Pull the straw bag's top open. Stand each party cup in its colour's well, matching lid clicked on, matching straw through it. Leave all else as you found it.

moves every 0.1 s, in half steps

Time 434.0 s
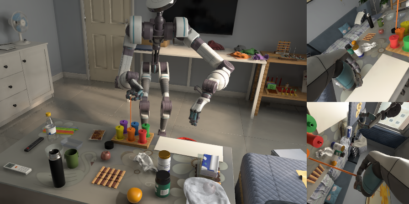C524 R467654607457528414589498454000t526548633i527568635m509555583e430682760 L575686593500600500559500581021t521463653i530421655m506421655e646628712

R501490498518500498500t499503499
R500492500513500499500
R498496499
hold
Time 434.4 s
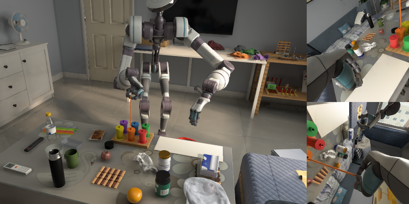C524 R467653607457536417589501454000t525548633i527568635m509555583e429681754 L575686593500600500559500581021t521463653i530421655m506421655e646628712

hold
hold
R501502498
R504504495
R505506493
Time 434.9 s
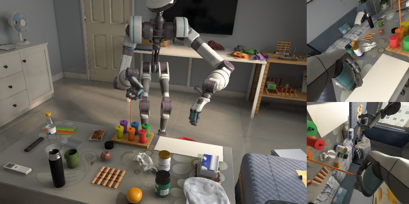C524 R467653606457536417589501454000t525548633i527568635m509555583e429681754 L575686593500600500559500581021t521463653i530421655m506421655e646628712

R505506493
R505504493
R504504495
hold
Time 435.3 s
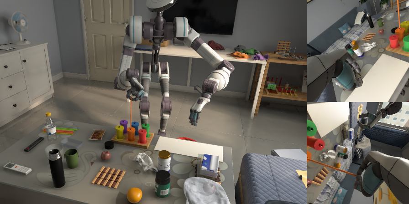C524 R468654605457536417589501454000t525548633i527568635m509555583e430682753 L575686593500600500559500581021t521463653i530421655m506421655e646628712

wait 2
R502502501
R502506501
R500510500
R500514500
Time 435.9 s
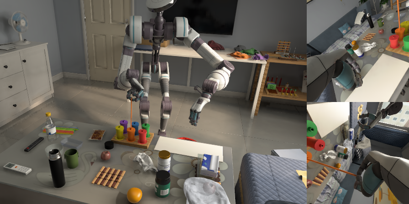C524 R468655605457536417589501454000t525548633i527568635m509555583e430682754 L575686593500600500559500581021t521463653i530421655m506421655e646628712

R500512500
R500510500
hold
hold
